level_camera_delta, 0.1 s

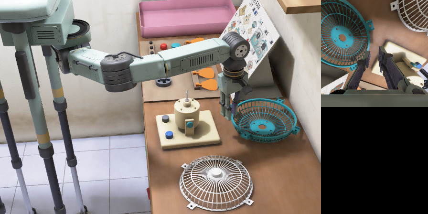R 201 978 1299, -1 100 0, -85 -1 -52, 22. Base. Camera 1084, -2 59 81, 100 3 0

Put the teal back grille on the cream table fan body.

R514524502500517500500
